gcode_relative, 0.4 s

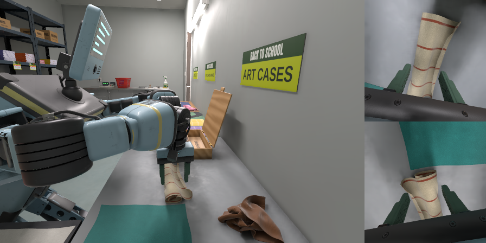R 541 -196 72, 0 10 -99, -99 -13 -1, 66. L 525 -67 83, 1 -7 -100, 99 14 0, 58. Base. Camera 524 -751 398, 7 97 -23, 100 -6 2

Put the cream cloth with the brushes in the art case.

T1 G91 G1 X-4.2 Y10.6 Z-33.7 A0.3 B0.2 C0.0 S65.8
T2 G91 G1 X-2.7 Y-1.5 Z-8.6 A-0.3 B0.0 C-0.2 S58.0
